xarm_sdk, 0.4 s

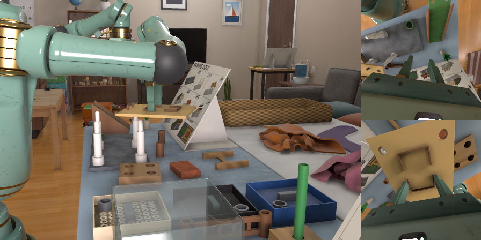R 492 -115 168, 1 0 -100, -69 -73 0, 64. L 515 178 240, 0 -1 -100, 74 67 0, 40. Base. Camera -1 -1081 360, 50 84 -21, 86 -51 0
right.set_servo_cartesian([492.0, -114.9, 167.6, -179.8, -0.5, -43.5])
right.set_gripper_position(494)
left.set_servo_cartesian([514.9, 177.6, 240.0, -179.8, 0.5, 132.0])
left.set_gripper_position(307)
base.move(0.0, 0.0, 0.0)

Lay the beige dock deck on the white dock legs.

right.set_servo_cartesian([455.5, -85.0, 168.6, -179.7, 0.0, -70.6])
right.set_gripper_position(417)
left.set_servo_cartesian([514.7, 177.7, 240.6, -179.9, 0.5, 132.0])
base.move(0.1, 0.1, 0.0)
